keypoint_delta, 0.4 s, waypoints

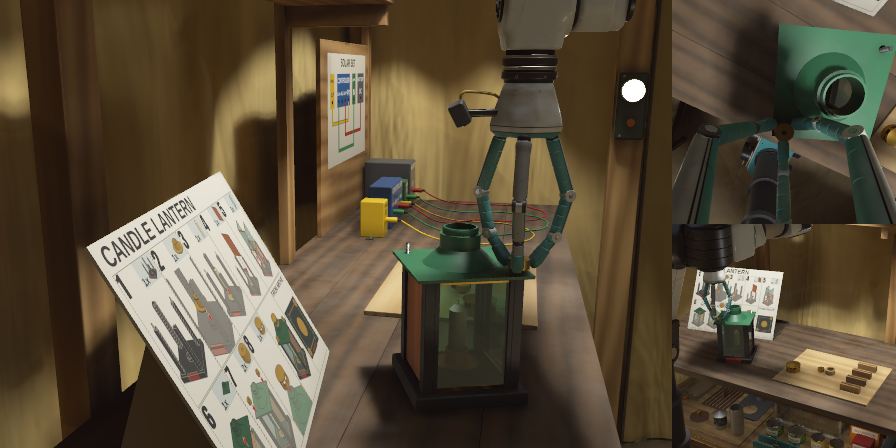R 214 218 791, 0 100 0, 30 0 95, 22, tips 0 -17 200, 14 9 200, -16 8 200. Camera 402, 0 22 98, 100 0 0

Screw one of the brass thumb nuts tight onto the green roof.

R501501500502500519497500482t500521491i478486489m524488490
